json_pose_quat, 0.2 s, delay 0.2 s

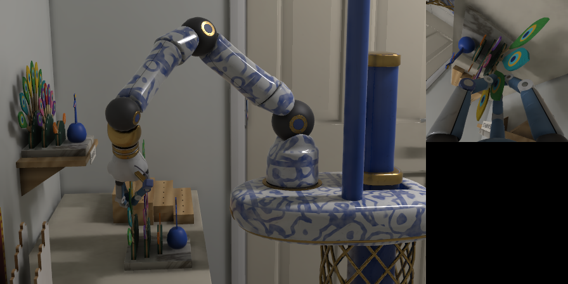R 483 163 956, -1 -43 -90, 100 4 -3, 0, tips 0 -7 145, 4 6 145, -5 5 145. Base. Camera 385 1615 1394, -7 -98 -20, -100 7 -1
{"arm": {"position": [0.483, 0.163, 0.956], "rotation": [0.149, 0.672, 0.707, -0.162], "gripper": 0.000, "thumb": [0.000, -0.007, 0.145], "index": [0.004, 0.006, 0.145], "middle": [-0.005, 0.005, 0.145]}, "base": [0.000, 0.000, 0.000]}

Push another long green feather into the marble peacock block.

{"arm": {"position": [0.486, 0.168, 0.965], "rotation": [0.149, 0.673, 0.706, -0.162], "gripper": 0.003, "thumb": [0.000, -0.010, 0.145], "index": [0.007, 0.007, 0.145], "middle": [-0.008, 0.007, 0.145]}}
